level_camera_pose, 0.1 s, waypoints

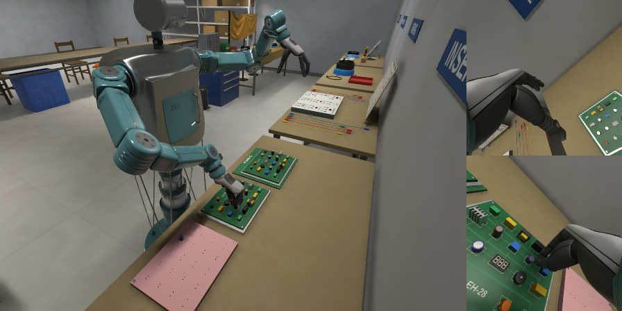R 13 638 668, 3 100 -2, 87 -3 -49, 0, tips 15 40 125, 17 51 126, 6 43 71. L 261 233 1069, 0 100 0, -88 0 48, 96, tips 15 12 123, 21 -106 124, 4 -106 125. Base. Camera 682, 1 53 85, 100 -1 0
R503659417503600498587497451000t500500500i500500500m500500500 L565558517500600500412500548096t500500500i500500500m500500500 B500500500

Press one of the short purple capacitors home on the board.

R505661420t501502499i500497499m500500501 L565559517500600500412500548096
